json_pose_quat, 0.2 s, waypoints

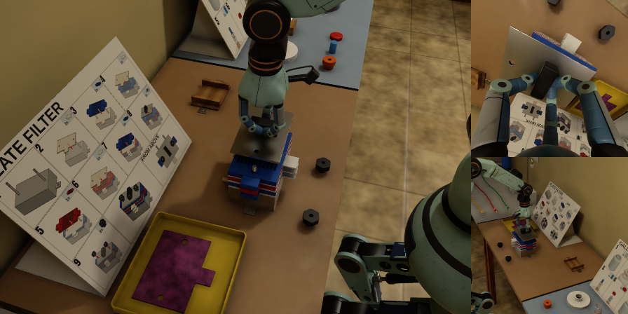R 384 64 155, 1 -5 -100, -9 99 -5, 15, tips 0 -28 147, 11 5 144, -2 5 145. Camera 176 647 707, 29 -63 -72, -91 -42 0
{"arm": {"position": [0.384, 0.064, 0.155], "rotation": [0.006, -0.043, 0.999, -0.026], "gripper": 0.015, "thumb": [0.000, -0.028, 0.147], "index": [0.011, 0.005, 0.144], "middle": [-0.002, 0.005, 0.145]}}

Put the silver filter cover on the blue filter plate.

{"arm": {"position": [0.378, 0.081, 0.153], "rotation": [0.003, -0.042, 0.999, -0.024], "gripper": 0.000, "thumb": [0.000, -0.004, 0.136], "index": [0.009, -0.006, 0.140], "middle": [0.002, -0.013, 0.137]}}
